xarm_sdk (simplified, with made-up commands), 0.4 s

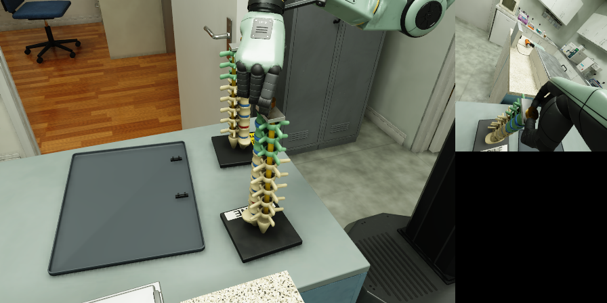R 713 69 339, 0 0 -100, 53 85 0, 10, tips 22 35 128, 24 77 130, 8 52 81, -13 49 72. Base. Camera 974 610 686, -26 -75 -60, -95 32 0
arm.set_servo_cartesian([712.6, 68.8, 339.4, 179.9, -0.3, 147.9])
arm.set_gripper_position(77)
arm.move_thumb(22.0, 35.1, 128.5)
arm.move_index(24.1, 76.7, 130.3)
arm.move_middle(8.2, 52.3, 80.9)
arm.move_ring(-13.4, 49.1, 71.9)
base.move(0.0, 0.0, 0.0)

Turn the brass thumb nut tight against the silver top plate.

arm.set_servo_cartesian([711.0, 68.2, 336.1, 180.3, -0.2, 112.1])
arm.set_gripper_position(0)
arm.move_thumb(23.3, 47.2, 123.9)
arm.move_index(25.9, 64.8, 125.6)
arm.move_middle(8.2, 52.9, 76.9)
arm.move_ring(-13.4, 50.4, 68.5)
